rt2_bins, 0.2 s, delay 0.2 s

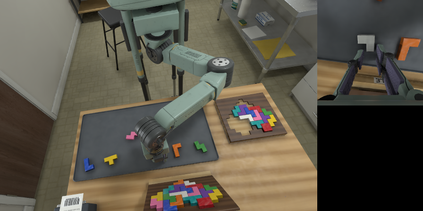R 738 -92 32, 0 0 -100, -13 99 0, 28. Base. Camera 942 -56 704, -56 0 -83, 14 98 -10

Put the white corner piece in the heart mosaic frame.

0 128 128 128 128 128 128 235 128 128 128
